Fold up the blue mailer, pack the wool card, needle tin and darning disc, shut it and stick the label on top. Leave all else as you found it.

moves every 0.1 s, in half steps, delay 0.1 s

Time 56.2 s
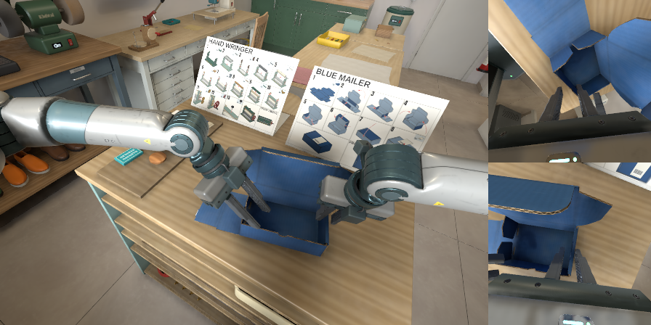C543 R559620330497594533597511478026e636546273 L517616327556581485560472575036e395561332

R440502507515480563500 L383516571537586537500
R429516518513480565500 L384518577539586539500e517462507
R420532528511482565500 L384520581539586539500e517464507
R417546537507484562500 L384522583539586539500e514462505
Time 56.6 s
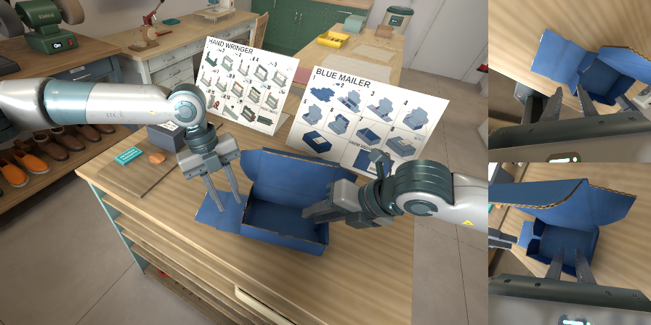C543 R549621332461584537589545490026e645555261 L498619339530594483592476531036e394554332

R427554536506486552500 L388532581537580537500
R450560526505492534500 L395550568530564530500
R473560514503496518500 L406568551524546522500
R488562505e488538507 L418580534515530515500
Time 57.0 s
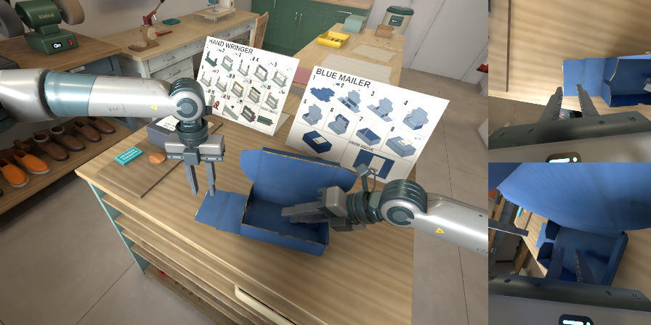C543 R538630338437570535574567498026e645569260 L481625352506600494599493486036e395550332

R494556500 L435576521511520509500
R498538498 L461550511506512506500
L480526504
L494508502
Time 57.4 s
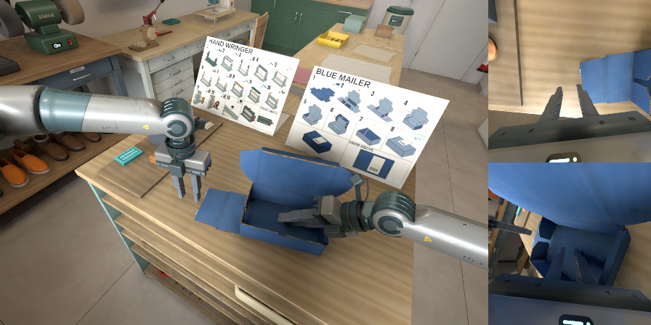C543 R537636338436568536572569499024e644573260 L471636355501600499597499474036e390555330

hold
hold
hold
hold
L504510502500506500500
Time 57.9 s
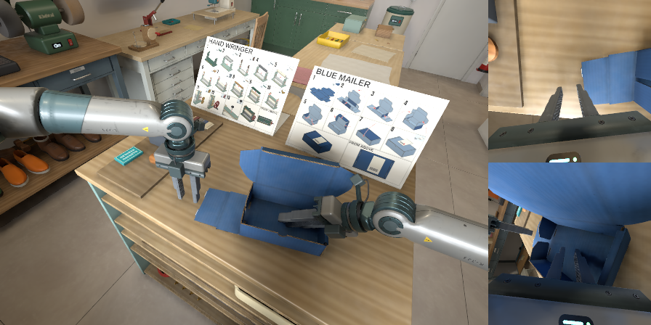C543 R537636338436568536572569499024e644574260 L470637355500600500597500474036e390555330

L506520506500510502500
L508526503
L508520501
L512510497502502500500
